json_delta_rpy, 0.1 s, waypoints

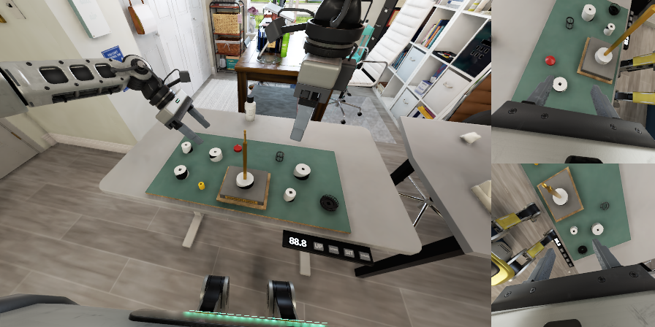R 399 -86 280, 1 3 -100, 94 -33 0, 71. L 514 168 152, -2 -62 -79, -100 3 1, 71. Base. Head 4 49. Camera 118 6 470, 65 4 -75, 7 -100 0

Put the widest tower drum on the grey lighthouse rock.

{"right": {"position": {"x": 11.2, "y": -11.4, "z": -27.1}, "rotation": {"roll": 5.7, "pitch": -1.9, "yaw": -4.6}}, "left": {"position": {"x": 19.0, "y": -14.3, "z": -39.5}, "rotation": {"roll": -4.0, "pitch": -0.5, "yaw": -7.5}, "grip": 0.61}, "base": {"forward": 0.3, "left": 0.0, "turn_left": 0.0}, "head": {"pan": 0.0, "tilt": -0.1}}
